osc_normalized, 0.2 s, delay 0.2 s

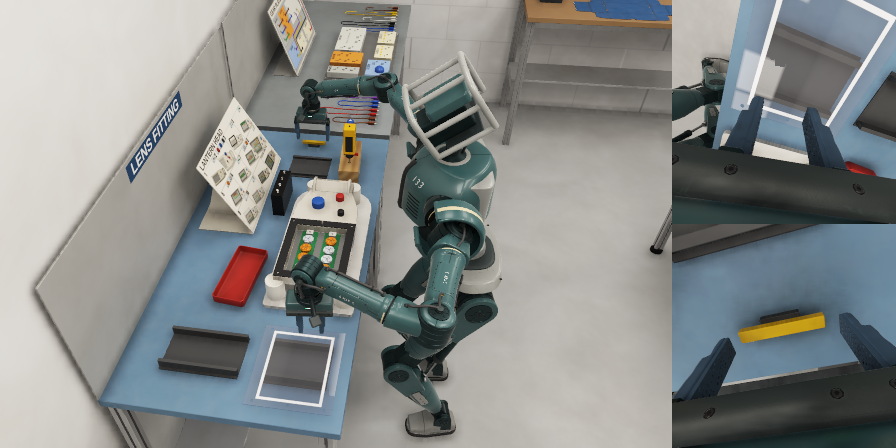R 459 -609 44, 0 0 -100, 99 -13 0, 106. L 401 418 175, 1 -1 -100, 100 0 1, 41. Base. Camera 292 1318 1364, 3 -73 -68, -100 -3 -2

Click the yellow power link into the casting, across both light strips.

[-0.006, -0.001, -0.041, 0.000, 0.000, 0.000, -0.92, 0.000, 0.000, 0.000, 0.000, 0.000, 0.000, 0.26, 0.000, 0.000, 0.000]
